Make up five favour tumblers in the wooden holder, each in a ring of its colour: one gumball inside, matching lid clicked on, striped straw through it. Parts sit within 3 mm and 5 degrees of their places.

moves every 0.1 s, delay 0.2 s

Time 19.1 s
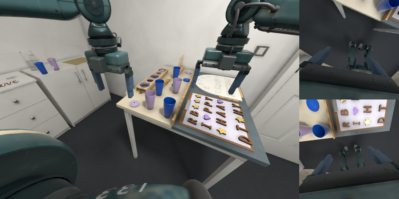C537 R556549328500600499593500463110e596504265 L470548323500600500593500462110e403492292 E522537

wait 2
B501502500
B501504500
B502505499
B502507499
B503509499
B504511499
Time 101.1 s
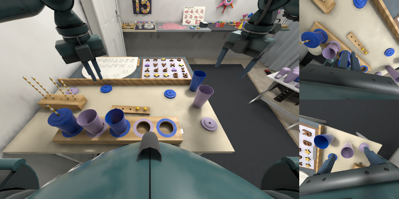C548 R580560340500600500553500415088e618512275 L452557328500600500587500549010e389513286 E500548

R476530496500488500500 L494499522
R482523497500491500500
R490512498500495500500
L500500500
hold
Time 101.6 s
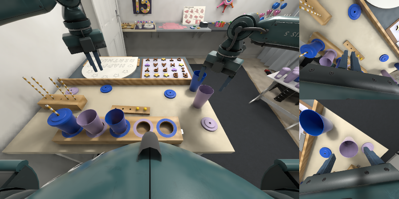C548 R569576338500600500570500428088e616516280 L448557341500600499587500549010e393514291 E500548

hold
hold
R501517500500500501500e501503500
R502533501
R501533501
R500524501
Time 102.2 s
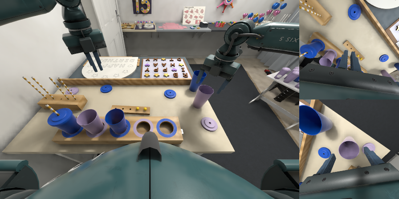C548 R569581338500600500570500429088e616517281 L448557341500600499587500549010e393514291 E500548

R500513500
hold
hold
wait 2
R500500500500500500476
hold
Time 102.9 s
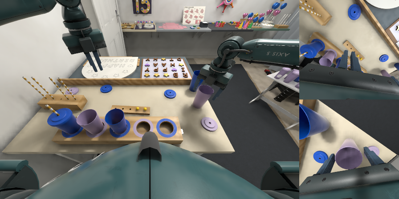C548 R569590338500600500570500429088e617521282 L448557341500600499587500549010e393514291 E500548

hold
hold
hold
hold
R496492498
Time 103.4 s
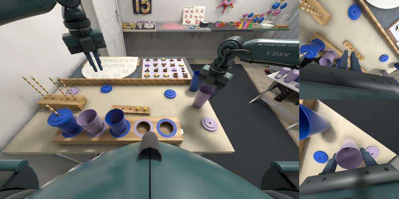C548 R569590338500600500570500429067e617521282 L448557341500600499587500549010e393514291 E500548

R489479494
R477473488
R463476480e489483506
R455481476e484482510
R453484475e480483513
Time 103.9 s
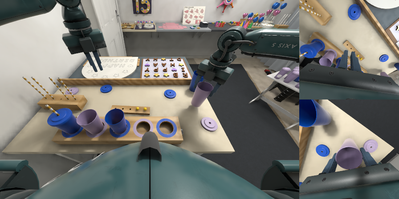C548 R561581334500600500570500429067e615518282 L448557341500600499587500549010e393514291 E500548

R452487475e477484515
R452490475e474485516
R451494475e471486517
R451498474e467487518
R451500474e463488518
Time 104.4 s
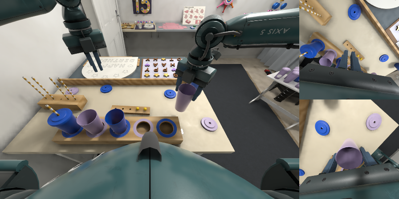C548 R535574321500600500570500429067e604508289 L448557341500600499587500549010e393514291 E500548

R451500474e459489516
R451501474e456490514
R451501474e454491512
R455500477e456492509
R463500481
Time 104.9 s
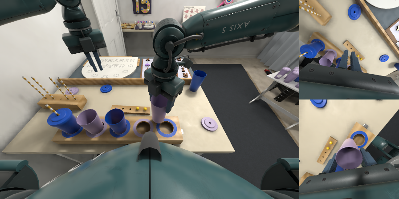C548 R507574307500600500570500429067e582501299 L448557341500600499587500549010e393514291 E500548

R476500488
R490500495
hold
hold
hold
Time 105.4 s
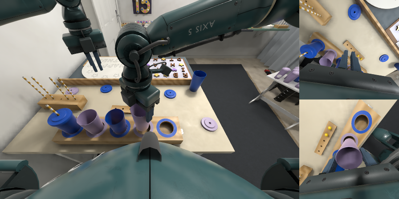C548 R493574300500600500570500429067e566499302 L448557341500600499587500549010e393514291 E500548

hold
R501516500
R502530501499500500500
R502530501
R500522500
R500512499
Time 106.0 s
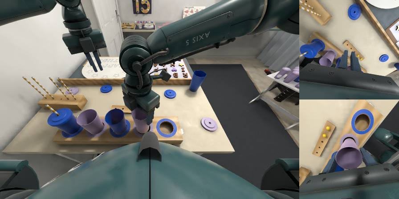C548 R494580300500600500570500429067e565502304 L448557341500600499587500549010e393514291 E500548

R500504500
hold
hold
R500500500500500500521
hold
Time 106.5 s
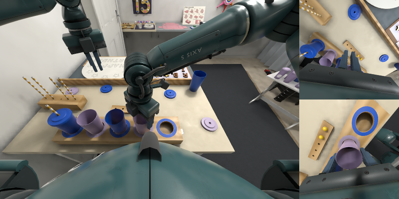C548 R494587300500600499570500429067e564505305 L448557341500600499587500549010e393514291 E500548

hold
hold
R500497500
R501484500
R503471503e508486492
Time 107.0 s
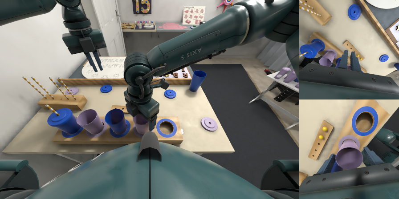C548 R494587300500600499570500429088e564505305 L448557341500600499587500549010e393514291 E500548

R513470512500499500500
R524476523500497500500
R533488530500497500500
R537497534500497500500
R538501535500496499500
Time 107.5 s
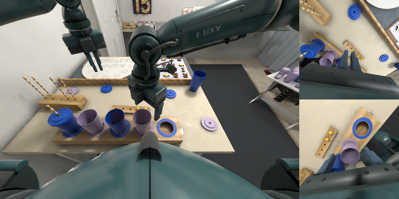C548 R500574305500600500572500430088e573501302 L448557341500600500587500549010e393514291 E500548

R538502535501496499500e528509493
R537502535501497500500e526508492
R537501535500497500500e523510493
R538501535500496499500e520511494
R538502535501496499500e517510494
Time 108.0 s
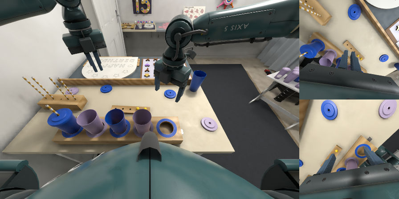C548 R520574324499600500576500435088e590507298 L448557341500600499587500549010e393514291 E500548

R538501535501496500500e514509495
R537501535500496500500
R538501535500497500500
R538501535501497499500
R538501535501496499500
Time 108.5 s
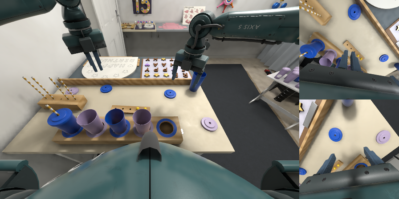C548 R542575343499600499581500441088e599513295 L448557341500600500587500549010e393514291 E500548

R537502535500496500500
R537502535500496500500
R536501534501497499500
R530500528501497499500
R523500521
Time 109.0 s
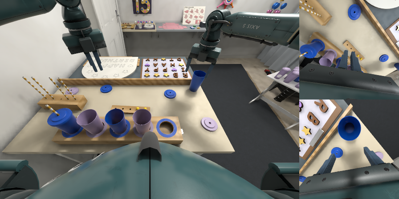C548 R563576362499600499584500446088e599518297 L448557341500600500587500549010e393514291 E500548

R512500512501499500500
R503500504
hold
hold
hold
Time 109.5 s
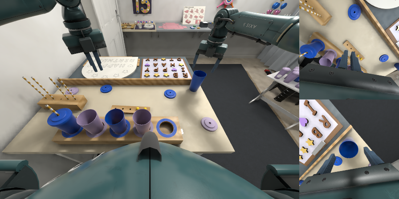C548 R574576372500600500586500449088e596521300 L448557341500600499587500549010e393514291 E500548

R498517501
R497533500500499500500e500509503
R498534500e500510503
R499524500
R500513500
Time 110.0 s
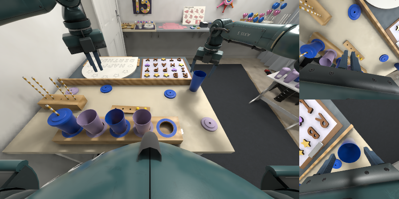C548 R573585372500600500586500450088e596523300 L448557341500600499587500549010e393514291 E500548

hold
R500500500
hold
hold
R500500500500500500477
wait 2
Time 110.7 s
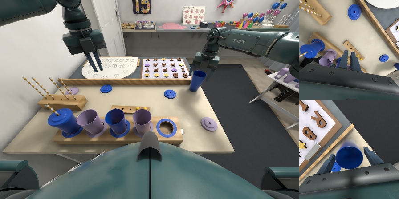C548 R573590372500600500586500450088e597526301 L448557341500600499587500549010e393514291 E500548

hold
hold
hold
R500497500
R500484500
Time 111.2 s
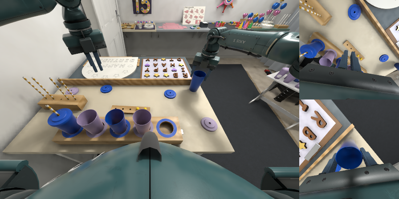C548 R573590372500600500586500450067e597526301 L448557341500600499587500549010e393514291 E500548

R500469499
R497459495
R492457489
R482471476
R474489464
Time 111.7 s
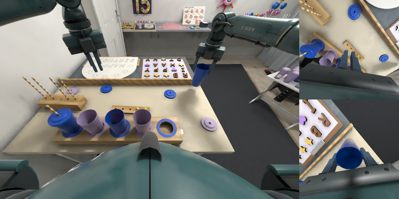C548 R572576370500600500586500450067e597521300 L448557341500600499587500549010e393514291 E500548

R470499459
R469502458e511491488
R468503458
R468503457
R469503457
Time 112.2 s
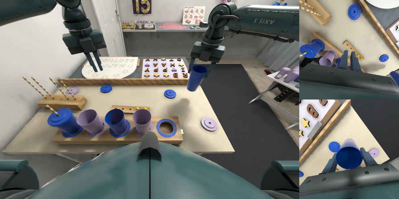C548 R557571350500600501587500450067e604514292 L448557341500600499587500549010e393514291 E500548

R469503458
R469503458e494491500
R468503458
R469502458
R469502458
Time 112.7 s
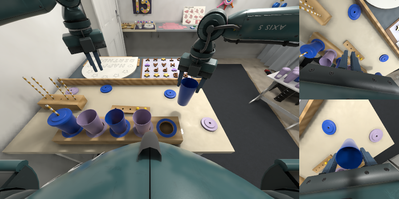C548 R539572327500600501586500450067e605510290 L448557341500600499587500549010e393514291 E500548

R469503458
R470502459499501500500e479487508
R475502466e479487506
R481502474e483491505
R490501486
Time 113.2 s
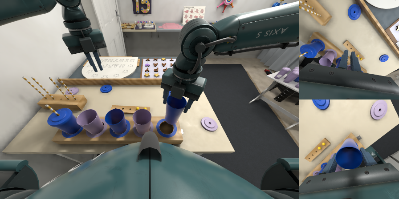C548 R522573305501600501586500449067e596505293 L448557341500600499587500549010e393514291 E500548

R497500496
hold
hold
hold
R500515500500499501500
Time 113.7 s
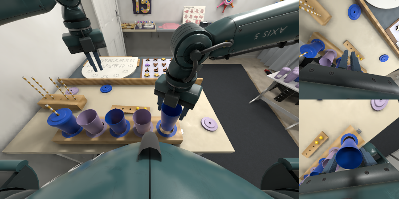C548 R519574299500600500586500449067e591502295 L448557341500600499587500549010e393514291 E500548

R500530501
R500531501
R500523500
R500512499
hold
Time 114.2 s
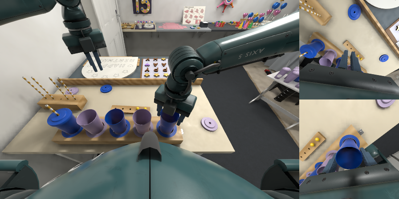C548 R518585300499600500586501450067e591507298 L448557341500600499587500549010e393514290 E500548

hold
R500500501500501500521 L510510497501496501518e503498502
L521520493502492502500e507499506
R500500500 L529526491503489502500e511501510
R500497500 L532531490502486502500e514503513
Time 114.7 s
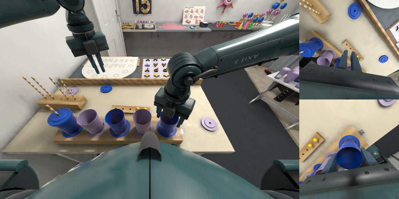C548 R519587300500600500586500449075e590508299 L451560340499600501585500553016e394514291 E500548

R501483500 L534533489502486502500e518503515
R504468501 L534533489503486502500
R519465502e523487479 L534532488503486502500
R535469504e538494471 L534532488502486502500
R547477505e545504466 L534533489502487502500
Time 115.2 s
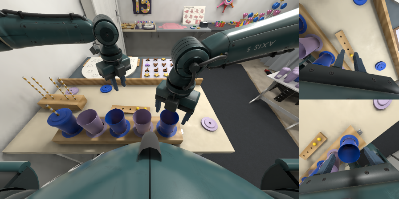C548 R520577300499600500586501449088e592506296 L469577334494600506569500573028e403515298 E500548

R552484506 L531533490502488502500
R553487506 L522530492501490502500
R553487506 L513525496500494501500
R553487506 L505514498
R554487506e526520463 L501504499
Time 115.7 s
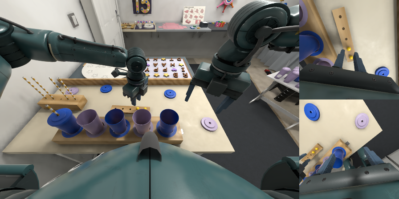C548 R547566303499600500586501449088e615509277 L484595329488599507552500586028e419520308 E500548

R554486506e521518465
R552487506500500498500e517519470
R545490506e511514477
R535492505
R520495503
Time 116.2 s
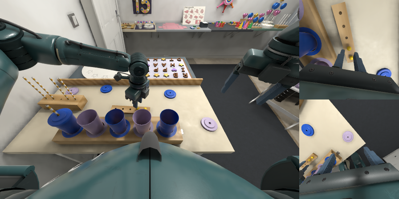C548 R576559305499600500586501449088e629521257 L485597328488599507551501586028e421522309 E500548

hold
hold
hold
hold
L500514501501499500500
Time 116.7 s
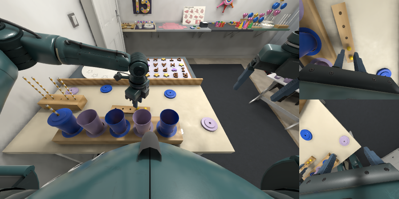C548 R583557306500600500586500449088e631523253 L485597328488599507551500586028e421522309 E500548

L500526501
L500527500
L500520500
L500511500e502503501
hold
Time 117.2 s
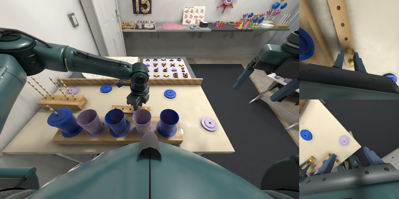C548 R583557306500600500586500449088e631523253 L485607329488599507550500586028e422526310 E500548

hold
hold
hold
L499500500500500500487
hold
L500500500
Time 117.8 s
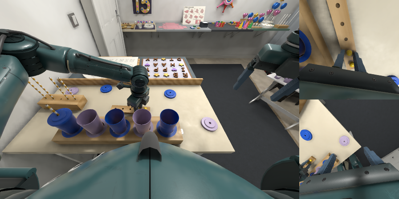C548 R583557306500600500586500449088e631523253 L485608329488599507550500586028e422527310 E500548

hold
L500493500
L500480500
L500467499
L501459495500501500500
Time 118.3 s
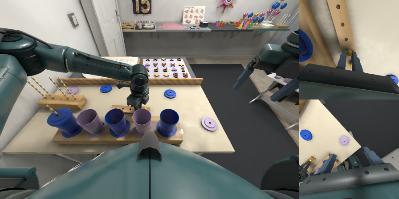C548 R583557306500600500586500449088e631523253 L485606329488599507550500586016e422526310 E500548

L503456490500503500500e497475493
L504457483500505500500e498474492
L505461476500506500500
L506465471500507500500
L508474466499509501500
